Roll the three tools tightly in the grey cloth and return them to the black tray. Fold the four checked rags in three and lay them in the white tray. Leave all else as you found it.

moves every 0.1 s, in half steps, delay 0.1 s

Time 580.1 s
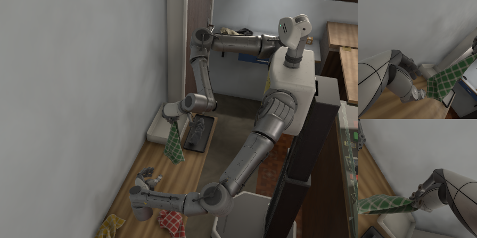C541 R497752540503587549400500507000t517544635i528551635m507551636r488551631e533677597 L478795491559531575578500438036t514475634i525423635m507423635r488423631e540737417

R506496498483472498500t503529487
R506494498483470498500t503528487
R506494498485468498500t503528487e507516558
R506494498484468496500t503528487
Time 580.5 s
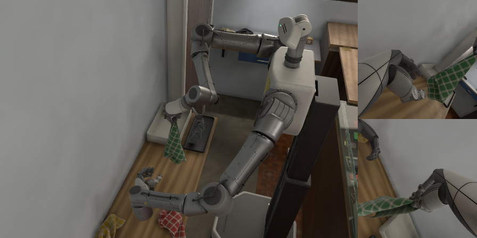C541 R498752538494592539401500485000t517544635i528551635m507552636r488551631e534677608 L478794492559531575578500438036t514475634i525423635m507423635r488423631e540737417

R506496498482468494500t503528488
R504494499482466494500t503528488
R504494499484466494500t503528488
R504494499483466492500t503528488
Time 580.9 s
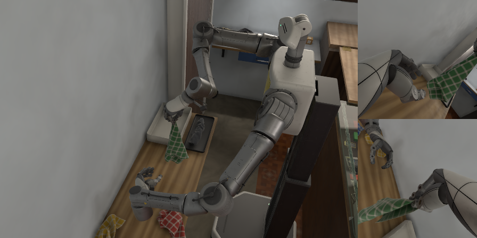C541 R498751537489596526408500461000t517545635i528551635m507552636r488551631e536680621 L478795492559531575578500438036t514475634i525423635m507423635r488423631e540737417

R502496499485466491500t503528488
R502494499485468491500t503528488
R502496499485468490500t503528488e515496533
R502496499487468489500t503528488
